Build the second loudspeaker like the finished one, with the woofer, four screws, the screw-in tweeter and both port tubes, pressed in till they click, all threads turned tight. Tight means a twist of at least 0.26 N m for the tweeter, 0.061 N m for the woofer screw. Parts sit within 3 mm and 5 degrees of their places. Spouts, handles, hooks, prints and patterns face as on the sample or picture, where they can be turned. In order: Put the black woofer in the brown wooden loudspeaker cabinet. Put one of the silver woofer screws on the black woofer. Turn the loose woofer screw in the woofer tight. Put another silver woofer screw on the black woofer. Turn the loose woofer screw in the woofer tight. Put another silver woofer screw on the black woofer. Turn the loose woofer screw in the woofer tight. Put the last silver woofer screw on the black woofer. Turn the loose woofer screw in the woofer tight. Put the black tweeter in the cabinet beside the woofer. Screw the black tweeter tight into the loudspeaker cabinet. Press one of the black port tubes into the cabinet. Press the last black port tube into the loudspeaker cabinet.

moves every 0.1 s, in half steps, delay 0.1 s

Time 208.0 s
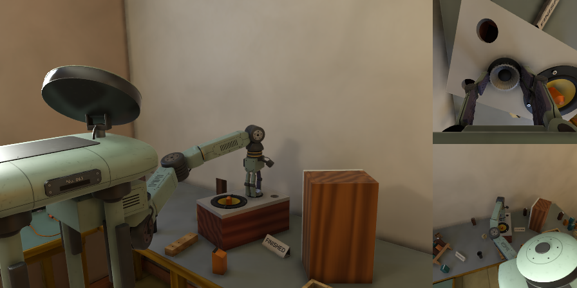C511 R536628628500600500452500412063e456590595

R500500500500392500500
R500500500500390500500
R500500502500392500500
R500498500500392500500
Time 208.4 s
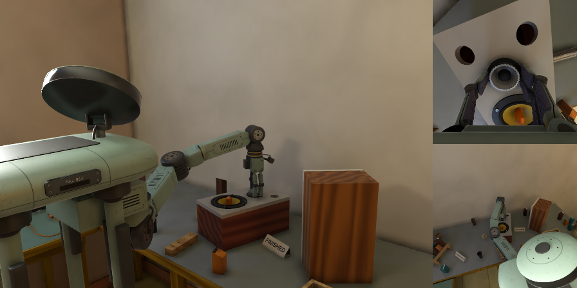C511 R536628628500600500532500405063e456589594

R500498500500390500500
R500500500500392500500
R500502500500392500500
R500500500500400500500
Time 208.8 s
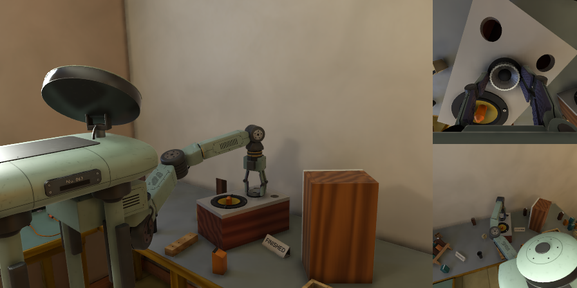C511 R536627628500600500591500459063e456587594

R500500500500436500500
R500500500500476500500
hold
R500498500500500500460
